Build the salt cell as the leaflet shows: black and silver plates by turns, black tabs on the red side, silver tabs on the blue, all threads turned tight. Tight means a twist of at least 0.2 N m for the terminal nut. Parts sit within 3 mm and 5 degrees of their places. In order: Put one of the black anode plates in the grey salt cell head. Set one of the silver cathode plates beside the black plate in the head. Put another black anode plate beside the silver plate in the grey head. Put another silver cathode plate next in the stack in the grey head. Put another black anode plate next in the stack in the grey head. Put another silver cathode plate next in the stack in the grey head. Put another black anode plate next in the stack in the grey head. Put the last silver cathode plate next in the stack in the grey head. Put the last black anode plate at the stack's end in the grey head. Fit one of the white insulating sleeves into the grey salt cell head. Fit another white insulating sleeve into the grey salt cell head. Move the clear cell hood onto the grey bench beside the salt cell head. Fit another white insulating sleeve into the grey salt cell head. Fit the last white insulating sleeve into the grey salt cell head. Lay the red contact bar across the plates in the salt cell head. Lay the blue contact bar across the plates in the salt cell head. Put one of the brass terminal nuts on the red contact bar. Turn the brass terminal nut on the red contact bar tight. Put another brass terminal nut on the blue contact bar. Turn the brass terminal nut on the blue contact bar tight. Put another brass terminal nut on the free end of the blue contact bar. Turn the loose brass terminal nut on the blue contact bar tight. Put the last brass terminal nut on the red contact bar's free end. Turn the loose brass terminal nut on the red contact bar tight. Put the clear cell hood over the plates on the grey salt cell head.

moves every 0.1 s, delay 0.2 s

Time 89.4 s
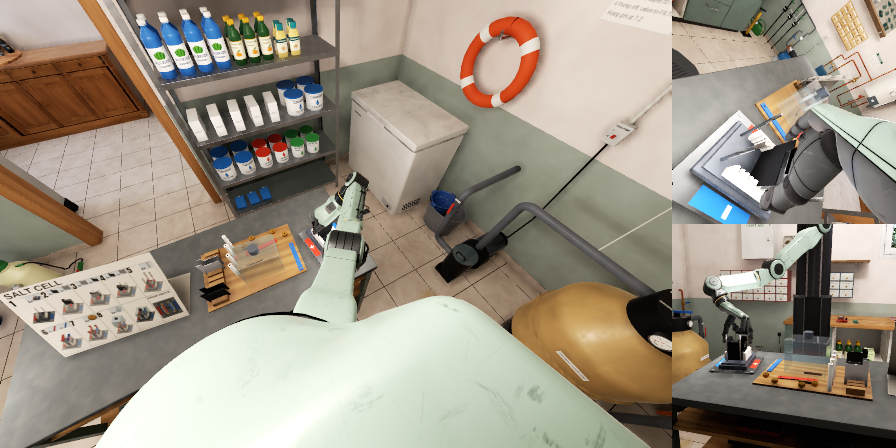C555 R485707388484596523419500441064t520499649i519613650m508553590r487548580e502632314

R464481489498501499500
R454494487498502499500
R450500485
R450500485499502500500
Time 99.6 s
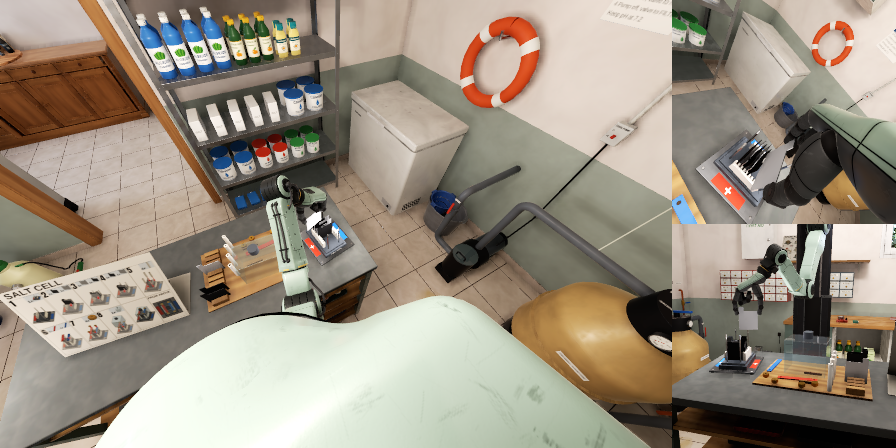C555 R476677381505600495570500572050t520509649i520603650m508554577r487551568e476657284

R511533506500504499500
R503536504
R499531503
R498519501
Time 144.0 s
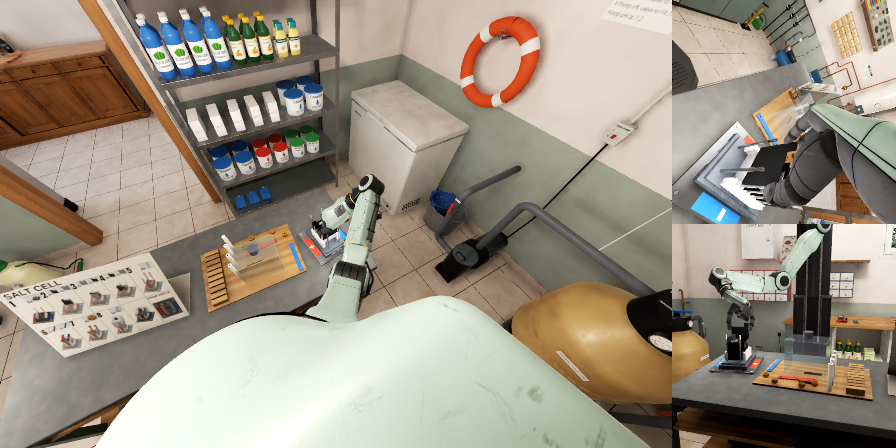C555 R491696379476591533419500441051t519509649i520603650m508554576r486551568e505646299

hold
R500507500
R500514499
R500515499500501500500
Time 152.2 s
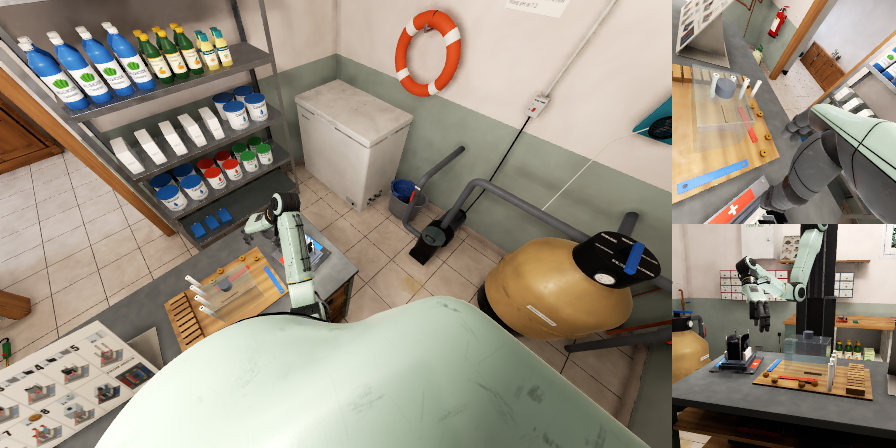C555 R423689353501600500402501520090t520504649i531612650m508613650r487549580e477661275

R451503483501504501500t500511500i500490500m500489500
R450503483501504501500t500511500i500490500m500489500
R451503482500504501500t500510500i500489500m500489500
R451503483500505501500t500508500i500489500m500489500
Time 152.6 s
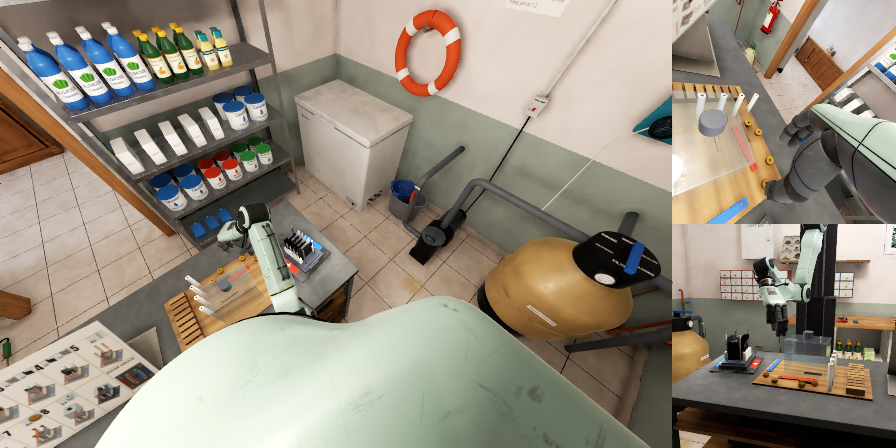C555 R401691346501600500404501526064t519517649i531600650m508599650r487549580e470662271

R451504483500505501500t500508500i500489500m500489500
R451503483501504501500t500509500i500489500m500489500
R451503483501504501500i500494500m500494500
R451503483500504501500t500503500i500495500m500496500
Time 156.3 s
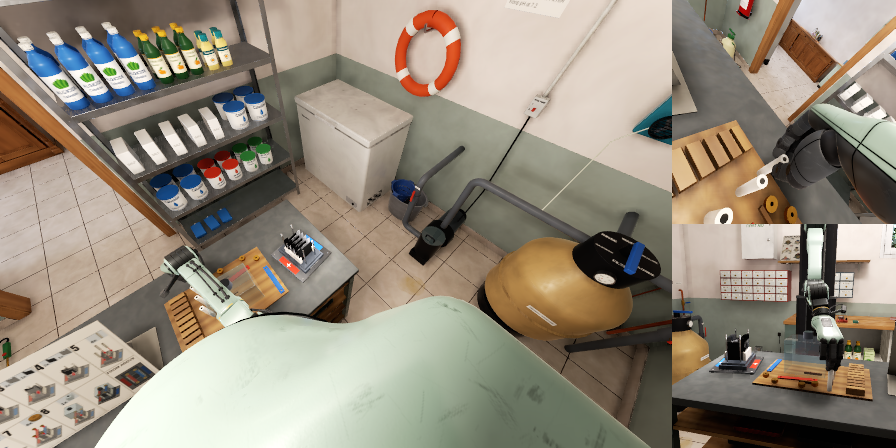C555 R352713329500600500410500543006t519541649i531567650m508566651r487549580e449656267

Ri500497499m500496498
Rr500500497
Rr500501497
R500498500t500508498i499497499r500501497
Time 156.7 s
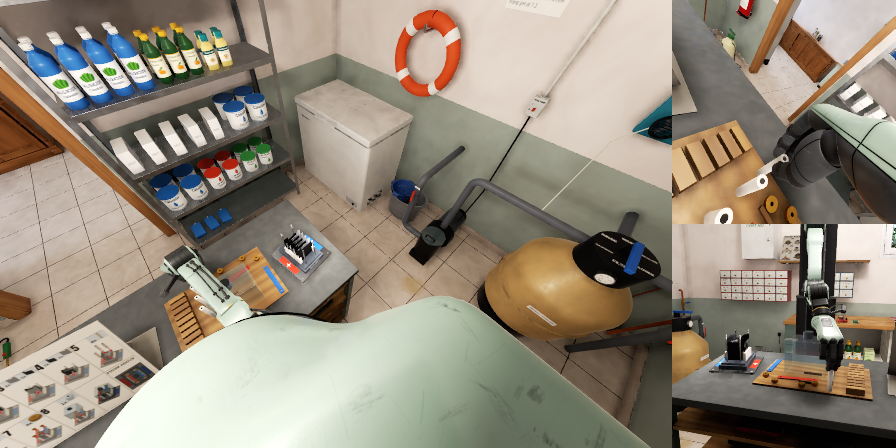C555 R352713329500600500410500543006t520542649i531567650m508565651r487549574e449656267

R500486500
R500474500500501500500r500501498
R500468500500503500500i499496499m500495498
R500468500499505500500t500509498r500501498
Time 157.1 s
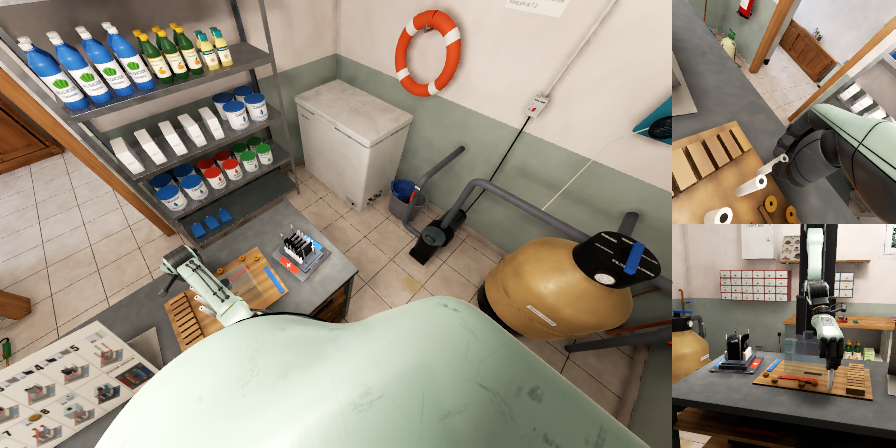C555 R352709329500600500410500543005t520542649i531567650m508565651r487550571e449656267

R501464500499506500500r500501498
R504460501500507499500t500509497
R511458502500509499500
R520458504500510500500
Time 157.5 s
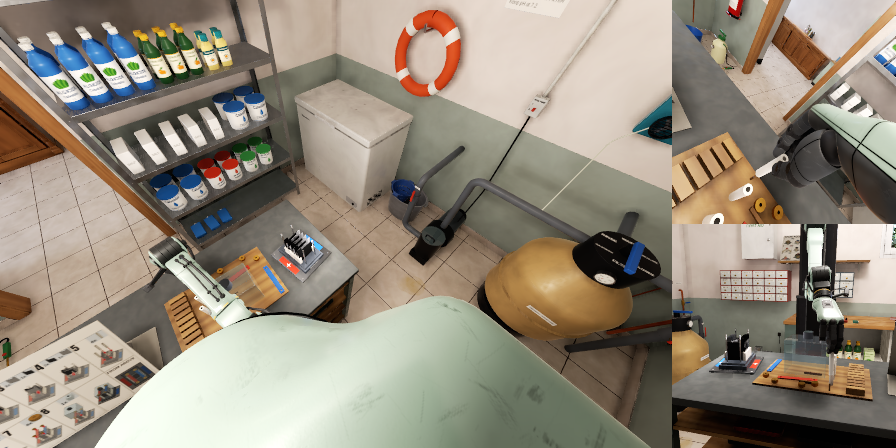C555 R352694329500600500413500550005t520542649i531567650m509566651r486551568e448656267

R533465507500510500500
R543474509500510499500
R549485511499510499500
R551493511499510499500
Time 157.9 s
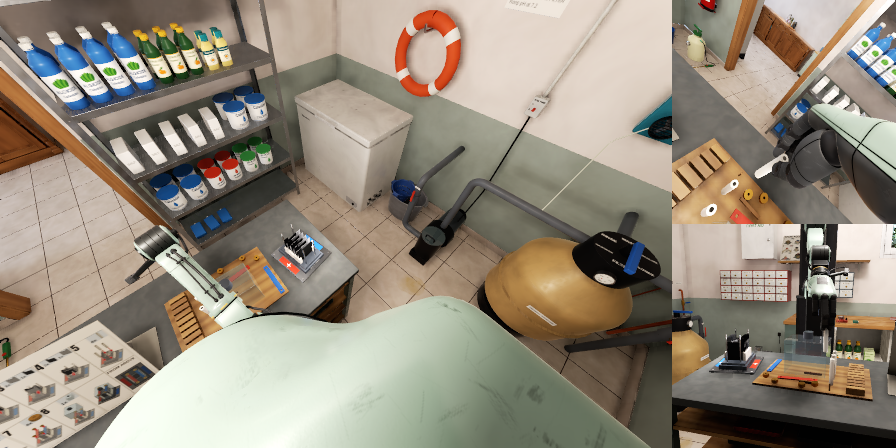C555 R364677331499600501422499563005t520542649i531567650m509566651r486551568e452658267

R553498511499511499500
R553498511500511499500
R553498511500510499500
R553499511499510498500
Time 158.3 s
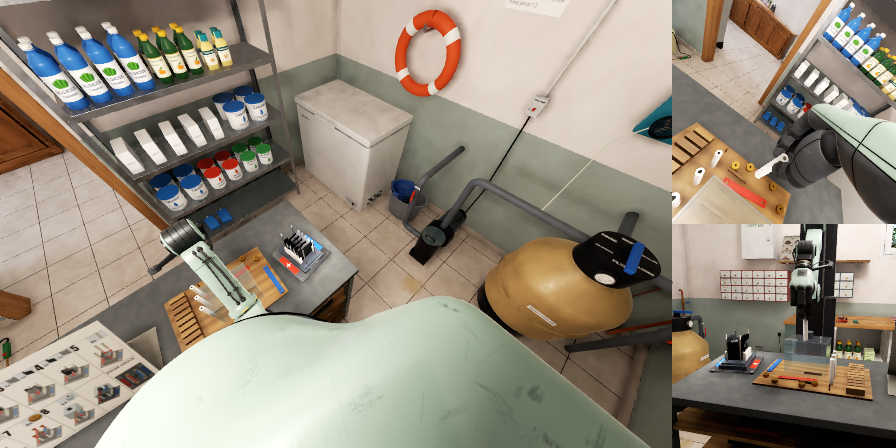C555 R383674335499600500432499573005t520542649i531567650m509566651r486551568e460661265

R553499511500511498500
R553499511500511499500
R553499511500510499500
R553498511500510499500
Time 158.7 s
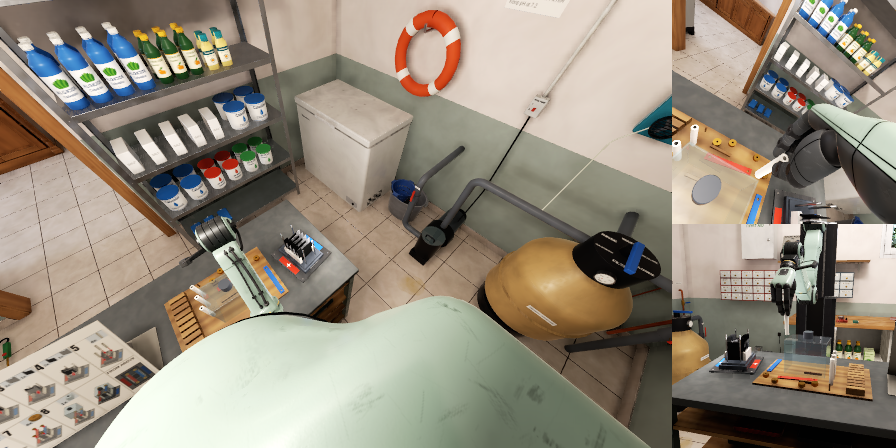C555 R407673340499600500444499583005t520542649i531567650m509566651r486551568e470665261

R553498511500511499500
R553499511500511499500
R552499511500510499500
R551498511500510499500
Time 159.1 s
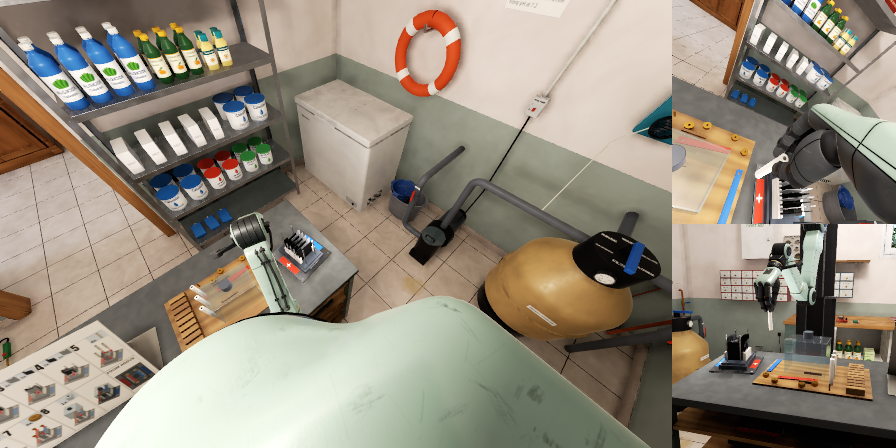C555 R433672345499600500460499592005t520542649i531567650m509566651r486551568e479667257

R548499510499510499500
R544500509500509499500
R536504508500507498500
R526507505500505499500
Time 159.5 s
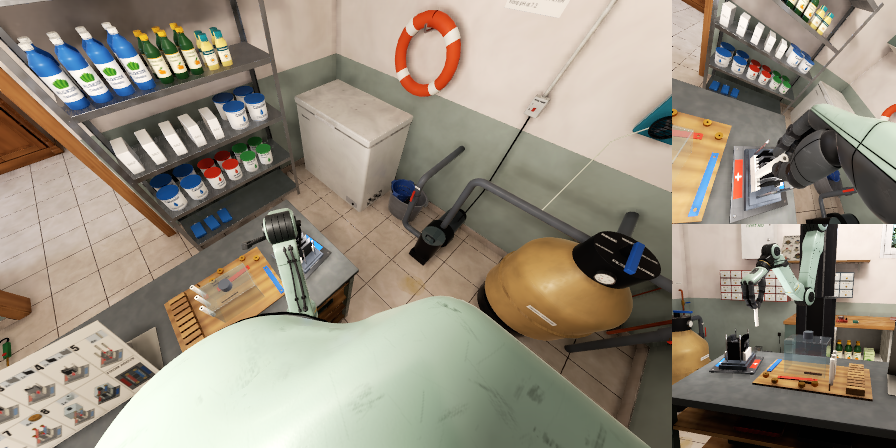C555 R454671350499600500474500597005t520542649i531567650m509566651r486551568e484667257

R513506503500503499500
R504502501
hold
hold
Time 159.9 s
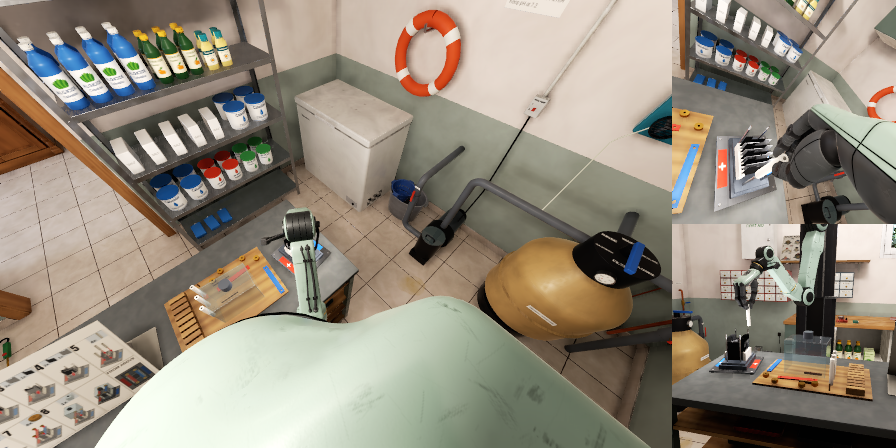C555 R464673352500600500481500598005t520542649i531567650m509566651r486551568e485668256

R501504502
R502508504
R502509503
R501509501
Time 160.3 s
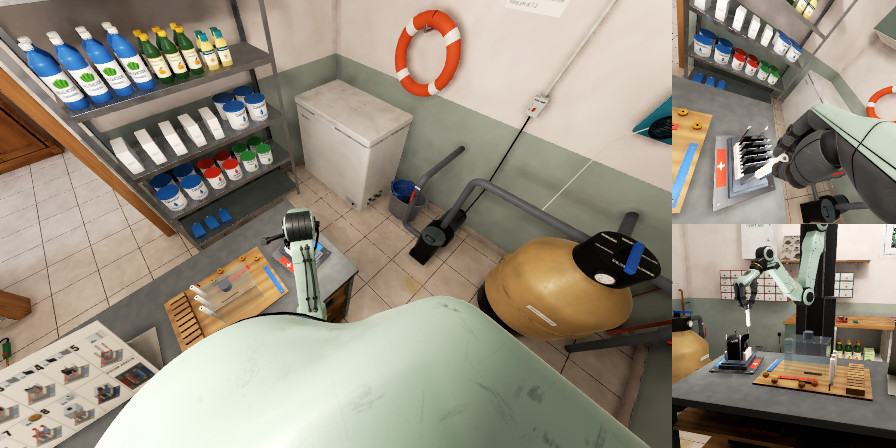C555 R464674352500600500481500598005t520542649i531567650m509566651r486551568e486668256

R500508500
R500507500
R500504500
hold
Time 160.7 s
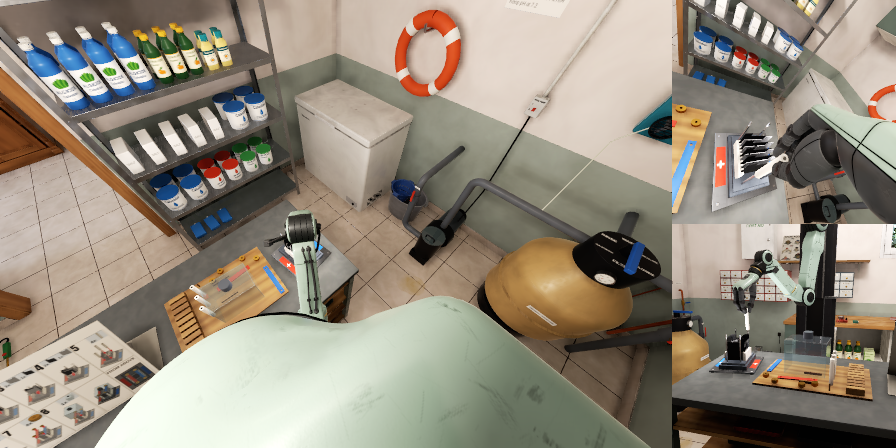C555 R465678353500600500481500598005t520542649i531567650m509566651r486551568e486668254

hold
R499507499500507500500
R499514498500514500500
R498517497501517500500
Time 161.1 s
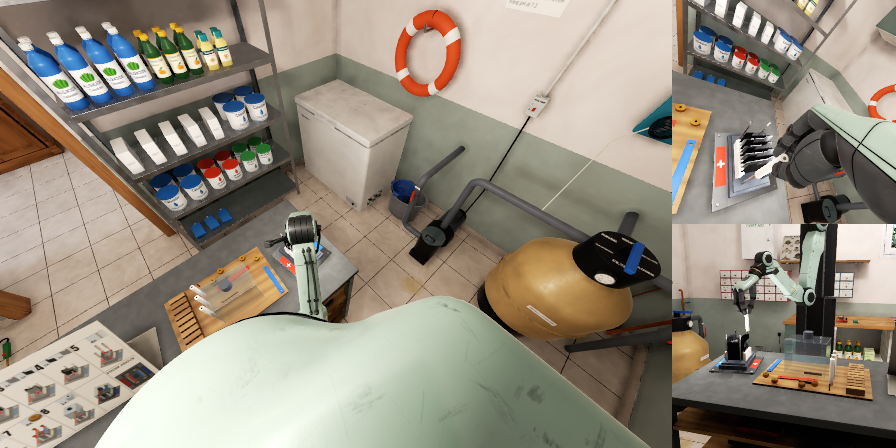C555 R465679353500600500482500598005t520542649i531567650m509566651r486551568e486668252

R498516497501517500500
R499516497500517500500
R499517498500517500500
R499517500500517500500
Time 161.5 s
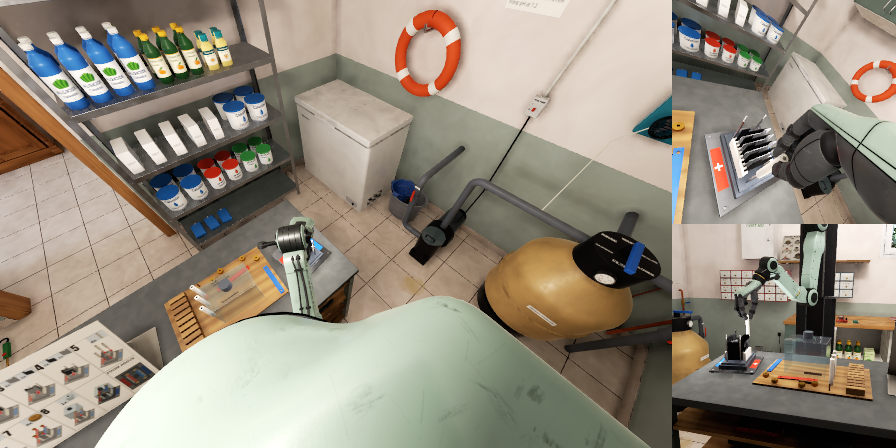C555 R464686352500600500508500600005t520542649i531567650m509566651r486551568e486669247

R500516500500517500500
R500516499500517500500
R499517499500515499500
R499519500500511500500
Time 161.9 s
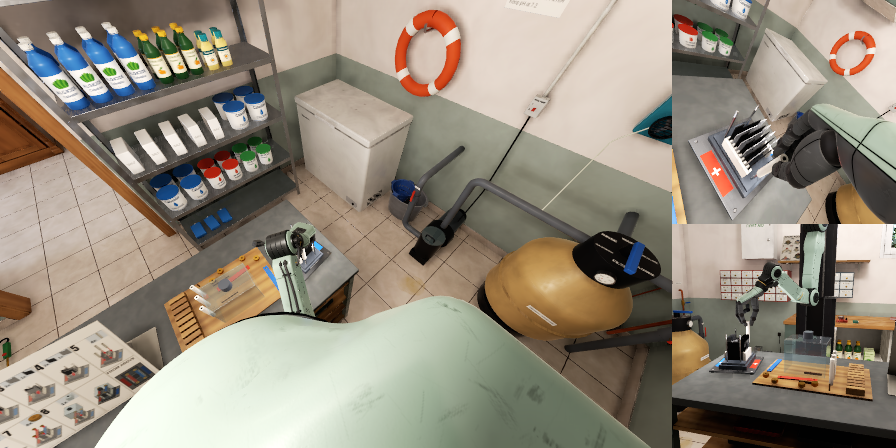C555 R464694352500600500534500594005t520542649i531567650m509565651r486551568e485669246

R500520500500507500500
R500519500
R500515500t500506498i500497498m499496498
R500509499t500502500i500499500m500499500
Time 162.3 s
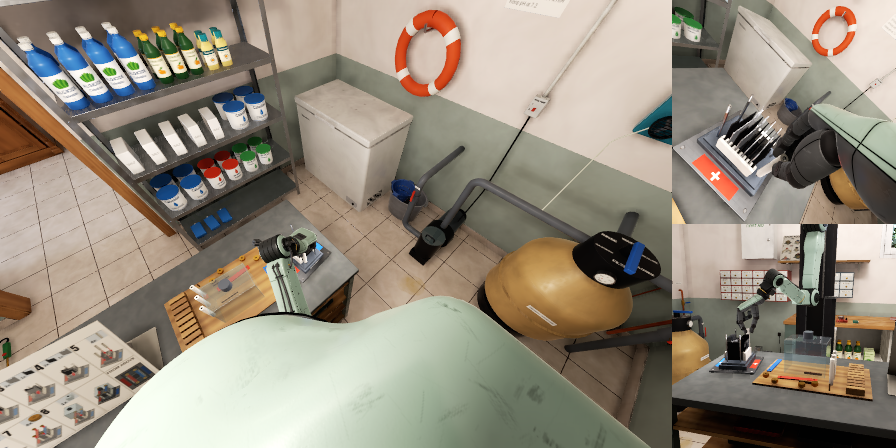C555 R464703352500600500548500588005t520542649i531567650m509565651r486551568e485669246

R500503499t500499500i500501500m500501500
hold
Rt500499500i500501500m500501500
Ri500501500m500501500
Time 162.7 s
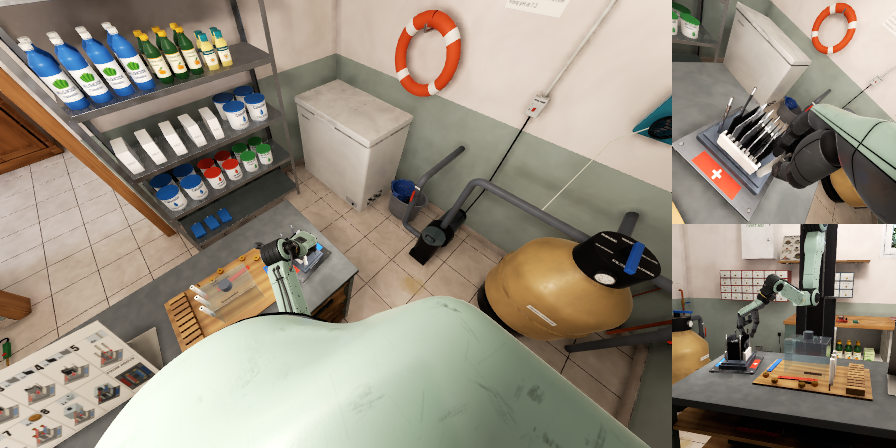C555 R464706352500600500548500588007t520541649i531568650m509566651r486551568e485669245

Rt500497500i500503500m500503500
Rt500494499i500508499m500509499r500499503
Rt500495500i500506500m500511499r500499506
Rt499498500i500504500m500507499r500499506
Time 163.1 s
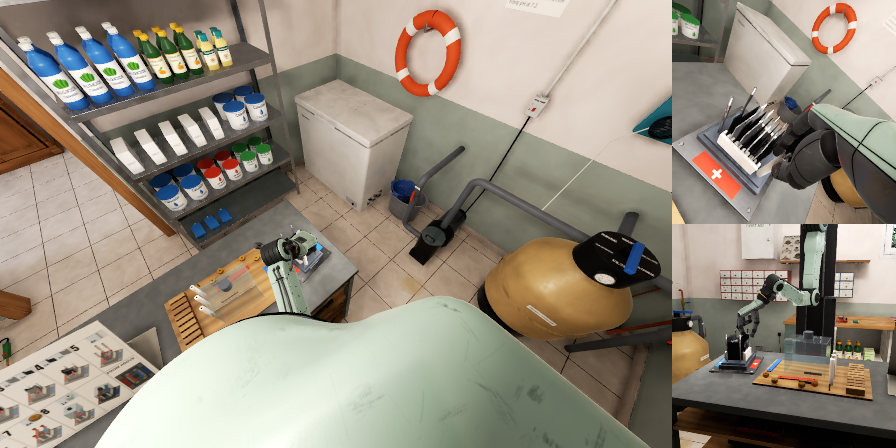C555 R464706351500600500548500588012t520539649i531570650m509569651r486551568e485669245

Rt499501500m500503500r500499507
Rr500499506
Ri500499500r500499505
Rt500501500
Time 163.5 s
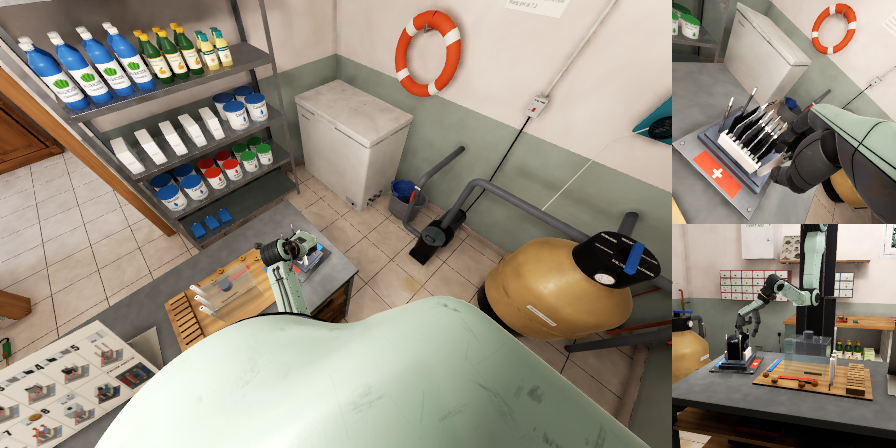C555 R464706351500600501548499588021t520535649i531576650m508575649r487550575e485669245

hold
Rm499503501
hold
R500498501
R501485501m500503501
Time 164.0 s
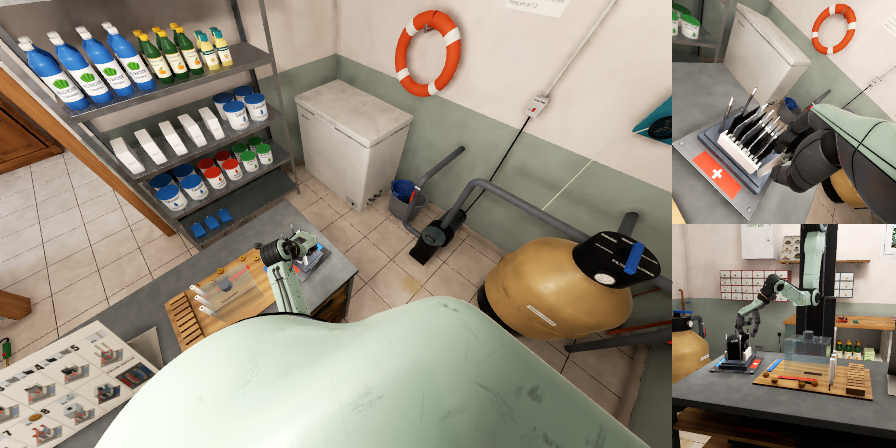C555 R464706351500600501548499588019t519537649i531575650m508575649r487549580e485669245

R500470501t500498500i500502500m500504501
R498460500t500495500i500505500m501504500
R493458498t500495500i500506500
R479465493i500504500
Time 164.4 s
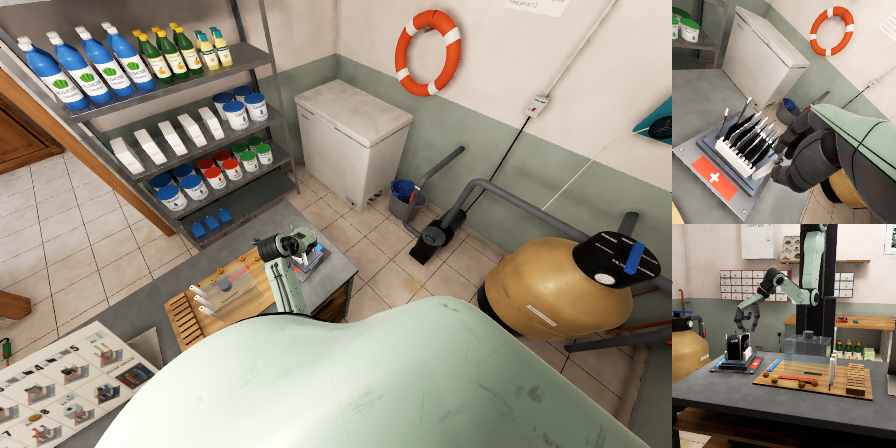C555 R464697351500600501548499588022t519536649i531576650m508578650r487549580e484669247

R465476489499499500500
R457490487
R452501486499499500500
R451505485
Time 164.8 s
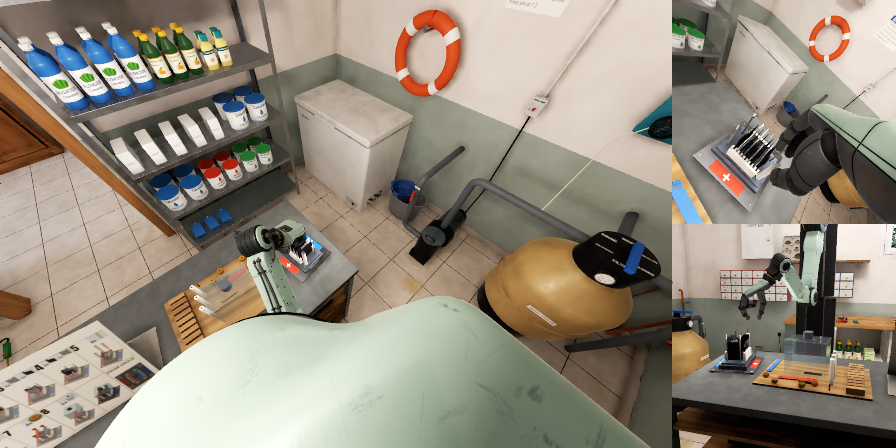C555 R453683348500600501547499588029t519532649i531581650m508581650r487549580e480668253

R452505485
R452506485499498501500
R452506485
R452506485
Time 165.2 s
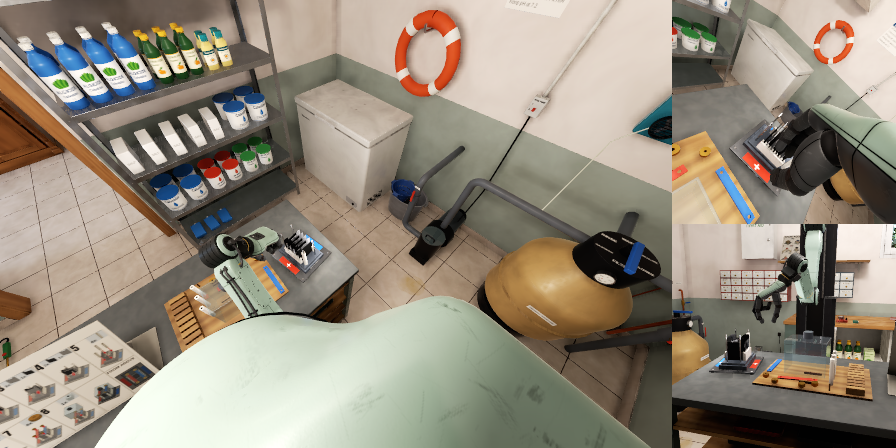C555 R429686341501600500546499589029t519532649i531581650m508581650r487549580e471666255

R452506486500499500500
R452506486
R452506485500499501500
R452505485
